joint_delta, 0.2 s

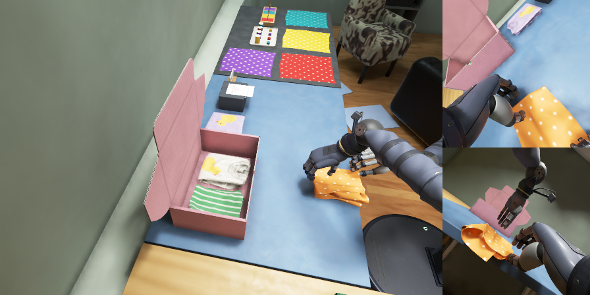R joints -8 13 -43 115 110 39 -109, 471 -19 829, 78 11 -62, 61 9 79, 21, tips 15 29 124, 21 65 125, 4 65 125, -12 65 122, -27 67 109. L joints 88 21 -101 85 63 -67 70, 600 38 865, -17 1 -98, -98 5 17, 36, tips 15 -21 124, 21 -72 125, 4 -73 125, -12 -72 122, -28 -75 109. Torso joints 652. Base. Camera 812 648 1588, 14 -66 -73, -98 -19 -1

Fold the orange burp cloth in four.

R500500500500500500500499t500501500i500499500m500499500r500500500l500500500 L500500500500500500500499t500500500i500500500m500500500r500500500l500500500 B500500500
